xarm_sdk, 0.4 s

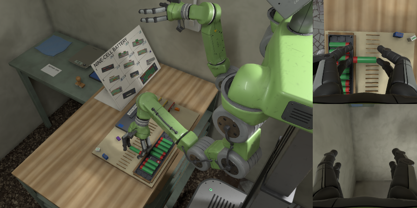R 613 -182 549, 98 0 -18, 0 100 0, 126, tips 18 -74 147, 18 74 147, -18 74 147, -18 -74 147. L 477 205 80, 3 42 -91, 100 -1 3, 57, tips 18 37 147, 18 -36 147, -18 -39 147, -18 39 146. Base. Camera 51 703 1120, 35 -57 -75, -85 -52 0
right.set_servo_cartesian([613.1, -181.8, 549.0, -179.2, 79.8, -179.3])
right.set_gripper_position(850)
right.move_thumb(18.4, -73.8, 146.7)
right.move_index(18.4, 73.7, 146.7)
right.move_middle(-18.4, 73.7, 146.7)
right.move_ring(-18.4, -73.7, 146.7)
left.set_servo_cartesian([477.2, 204.6, 79.6, 178.2, -24.9, 90.4])
left.set_gripper_position(387)
left.move_thumb(18.4, 36.9, 146.7)
left.move_index(18.4, -36.4, 146.7)
left.move_middle(-18.4, -39.3, 146.6)
left.move_ring(-18.4, 39.2, 146.5)
base.move(0.0, 0.0, 0.0)

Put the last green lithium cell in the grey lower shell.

right.set_servo_cartesian([612.1, -181.8, 549.4, -179.0, 79.8, -179.2])
left.set_servo_cartesian([402.9, 184.0, 77.0, 175.5, -24.9, 92.0])
left.set_gripper_position(392)
left.move_thumb(18.4, 37.2, 146.7)
left.move_index(18.4, -37.0, 146.7)
left.move_middle(-18.4, -34.2, 146.7)
left.move_ring(-18.4, 34.1, 146.5)
base.move(0.1, -0.1, 0.0)
